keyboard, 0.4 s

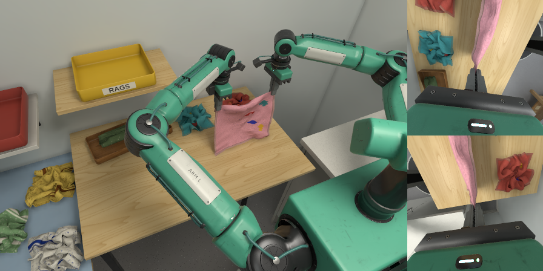R 281 678 851, 0 100 0, -38 0 92, 2. L 58 678 758, 0 100 -1, 40 -1 -92, 2. Base. Camera 921, 0 74 67, 100 -1 0

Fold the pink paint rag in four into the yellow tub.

R> a2 r25 w5 x2 L> a3 r26 w4 e1 x2
